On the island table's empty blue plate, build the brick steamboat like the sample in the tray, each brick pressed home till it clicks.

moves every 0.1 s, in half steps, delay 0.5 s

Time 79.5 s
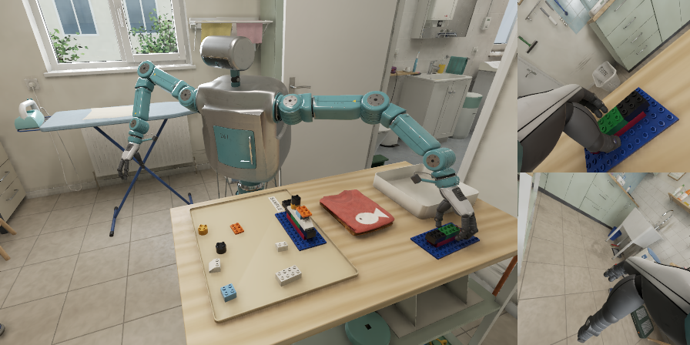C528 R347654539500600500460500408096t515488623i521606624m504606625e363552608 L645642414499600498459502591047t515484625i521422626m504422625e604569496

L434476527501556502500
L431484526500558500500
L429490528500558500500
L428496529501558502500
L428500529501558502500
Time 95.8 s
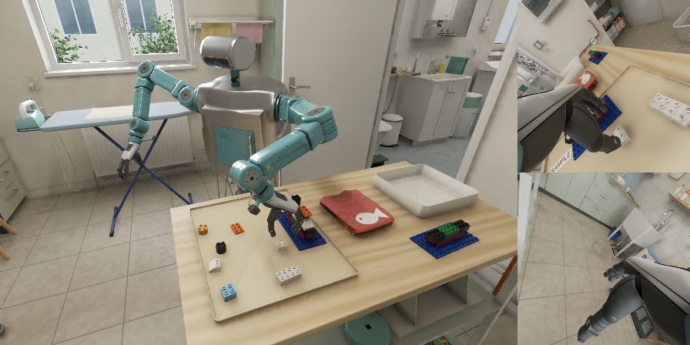C528 R347654539500600500460500408096t515488623i521606624m504606625e363552608 L516636405500600500403500474052t515487625i521419625m504420625e544567443

hold
L500516500t500497500i500503500m500503500
L501532502t500495500i500505500m500505500
L501538502t500495500i500505500
L498532501t500496500i500505500m500505500
L498518501t500496500i500505500m500505500
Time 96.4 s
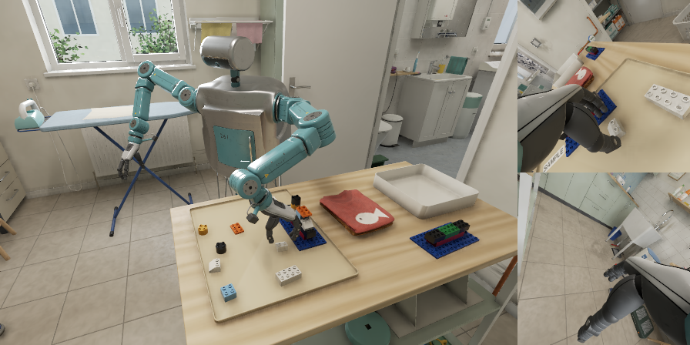C528 R347654539500600500460500408096t515488623i521606624m504606625e363552608 L515641406500600500403500475052t515487625i521419625m504420625e542570443

Lt500496500i500505500
Lt500496500i500505500m500504500
Lt500495500i500505500m500504500
Lt500495500i500505500m500504500
Lt500495500i500505500m500504500
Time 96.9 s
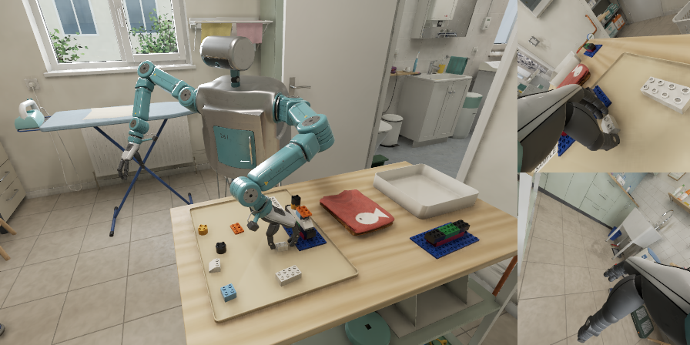C528 R347654539500600500460500408096t515488623i521606624m504606625e363552608 L515648406500600500403500475042t515482625i521425625m504425625e541573442

Lt500499500i500501500m501500500
Lt501488497i500507498m500502499
Lt502477493i500513496m500506498
L500490500t503470490i499518494m500509497
L500472500t503472490i499519494
